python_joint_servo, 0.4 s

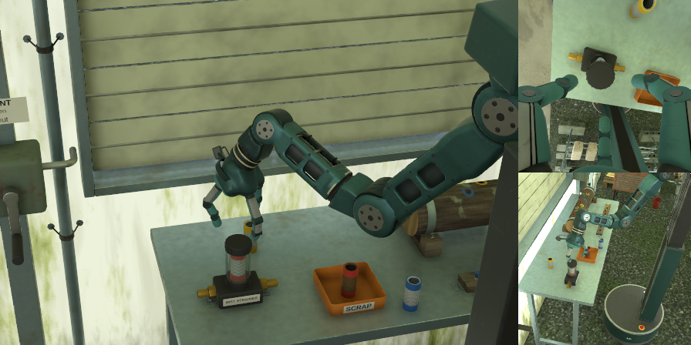R joints -39 30 84 19 -82 144, 464 335 214, 6 -8 -100, -24 -97 6, 84, tips 0 -51 152, 44 25 153, -43 25 152. Torso joints 837. Base. Camera -962 666 1254, 82 -21 -53, -23 -97 2
arm.servo_j([-0.678, 0.520, 1.472, 0.323, -1.433, 2.505])
arm.gripper.move(0.084)
arm.move_thumb(0.000, -0.051, 0.152)
arm.move_index(0.044, 0.025, 0.153)
arm.move_middle(-0.043, 0.025, 0.152)
torso.move(0.837)
base.move(0.000, 0.000, 0.000)

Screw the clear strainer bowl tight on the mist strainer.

arm.servo_j([-0.634, 0.288, 1.843, 0.427, -1.306, 2.432])
arm.gripper.move(0.085)
arm.move_thumb(0.000, -0.050, 0.152)
arm.move_index(0.044, 0.026, 0.153)
arm.move_middle(-0.044, 0.025, 0.152)
